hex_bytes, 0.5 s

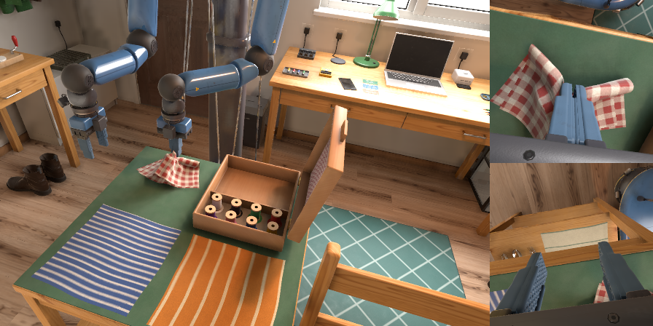R -408 593 784, 0 100 0, 27 0 96, 60. L -175 622 830, 0 100 0, 96 0 -27, 3. Base. Camera 1465, 5 62 79, 100 -8 0

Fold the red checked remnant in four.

8008008008008008005DF7E98027B6800800800FFF800800800
